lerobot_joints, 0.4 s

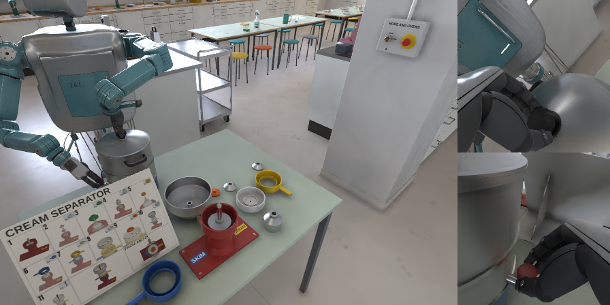R joints 30 25 -46 96 41 -50 37, 471 -29 129, -13 49 -86, 96 27 1, 18, tips 17 28 125, 21 62 125, 3 61 124. L joints 98 15 -102 69 129 -100 -121, 429 94 302, 0 -1 -100, 99 12 0, 28, tips 14 -23 124, 20 -67 125, 4 -65 125. Torso joints 384. Base. Camera 1406 127 824, -75 33 -57, 40 92 0
{"right_j1.pos": 30.3, "right_j2.pos": 24.9, "right_j3.pos": -46.1, "right_j4.pos": 95.6, "right_j5.pos": 40.8, "right_j6.pos": -49.7, "right_j7.pos": 36.8, "right_grip.pos": 19, "right_thumb_x.pos": 16.8, "right_thumb_y.pos": 28.4, "right_thumb_z.pos": 124.6, "right_index_x.pos": 20.6, "right_index_y.pos": 61.8, "right_index_z.pos": 125.2, "right_middle_x.pos": 3.5, "right_middle_y.pos": 60.7, "right_middle_z.pos": 123.7, "left_j1.pos": 97.7, "left_j2.pos": 15.4, "left_j3.pos": -102.2, "left_j4.pos": 68.6, "left_j5.pos": 129.5, "left_j6.pos": -100.0, "left_j7.pos": -121.0, "left_grip.pos": 30, "left_thumb_x.pos": 14.1, "left_thumb_y.pos": -22.8, "left_thumb_z.pos": 123.9, "left_index_x.pos": 20.2, "left_index_y.pos": -67.5, "left_index_z.pos": 125.3, "left_middle_x.pos": 4.1, "left_middle_y.pos": -65.0, "left_middle_z.pos": 125.4, "t1.pos": 384.3, "forward.pos": 0.0, "left.pos": 0.0, "turn_left.pos": 0.0}

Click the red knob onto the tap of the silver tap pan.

{"right_j1.pos": 29.7, "right_j2.pos": 24.4, "right_j3.pos": -46.6, "right_j4.pos": 93.2, "right_j5.pos": 41.0, "right_j6.pos": -47.8, "right_j7.pos": 35.4, "right_grip.pos": 3, "right_thumb_x.pos": 21.1, "right_thumb_y.pos": 74.5, "right_thumb_z.pos": 99.6, "right_index_x.pos": 19.0, "right_index_y.pos": 31.8, "right_index_z.pos": 110.2, "right_middle_x.pos": 4.5, "right_middle_y.pos": 47.7, "right_middle_z.pos": 117.6, "left_j1.pos": 97.7, "left_j2.pos": 15.1, "left_j3.pos": -102.2, "left_j4.pos": 67.9, "left_j5.pos": 129.4, "left_j6.pos": -100.3, "left_j7.pos": -121.4, "left_grip.pos": 14, "left_thumb_x.pos": 13.6, "left_thumb_y.pos": -52.2, "left_thumb_z.pos": 114.0, "left_index_x.pos": 20.3, "left_index_y.pos": -46.4, "left_index_z.pos": 117.3, "left_middle_x.pos": 4.7, "left_middle_y.pos": -54.7, "left_middle_z.pos": 121.0, "t1.pos": 383.7, "forward.pos": -0.1, "left.pos": 0.2, "turn_left.pos": 0.0}
